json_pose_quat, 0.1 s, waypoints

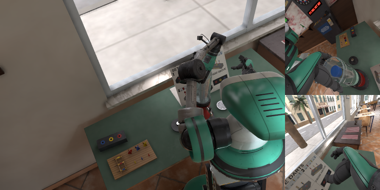R 554 -225 1127, 70 32 -64, 42 -91 0, 63, tips 15 8 124, 24 85 126, 7 86 125, -10 40 66, -22 39 59. L 465 23 1215, 0 -2 -100, 61 -79 1, 96, tips 15 9 124, 21 -105 124, 4 -100 125, -12 -98 121, -28 -104 102. Base. Camera -445 357 2325, 61 2 -79, -16 -97 -15
{"right": {"position": [0.554, -0.225, 1.127], "rotation": [0.091, -0.884, -0.196, -0.414], "gripper": 0.063, "thumb": [0.015, 0.008, 0.124], "index": [0.024, 0.085, 0.126], "middle": [0.007, 0.086, 0.125], "ring": [-0.010, 0.040, 0.066], "little": [-0.022, 0.039, 0.059]}, "left": {"position": [0.465, 0.023, 1.215], "rotation": [0.008, 0.947, 0.320, -0.004], "gripper": 0.096, "thumb": [0.015, 0.009, 0.124], "index": [0.021, -0.105, 0.124], "middle": [0.004, -0.100, 0.125], "ring": [-0.012, -0.098, 0.121], "little": [-0.028, -0.104, 0.102]}, "base": [0.000, 0.000, 0.000]}

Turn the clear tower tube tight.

{"right": {"position": [0.554, -0.224, 1.128], "rotation": [0.089, -0.883, -0.196, -0.416], "gripper": 0.062, "little": [-0.021, 0.040, 0.059]}, "left": {"position": [0.465, 0.023, 1.213], "rotation": [0.006, 0.947, 0.320, -0.004], "gripper": 0.080, "thumb": [0.017, -0.042, 0.123], "index": [0.020, -0.079, 0.128], "middle": [0.004, -0.085, 0.125], "little": [-0.028, -0.105, 0.101]}}
